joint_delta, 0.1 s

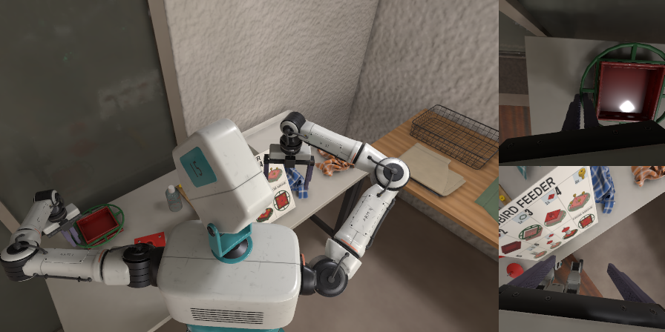R joints 127 36 -101 99 -58 97 -118, 413 -152 299, 0 0 -100, 0 -100 0, 128. L joints 64 96 -80 77 -84 75 35, 309 666 27, 0 1 -100, 81 -59 0, 8. Torso joints 370. Base. Camera -359 -70 1120, 72 4 -69, 6 -100 0

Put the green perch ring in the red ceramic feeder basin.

L501499503499500503500492 B500500500
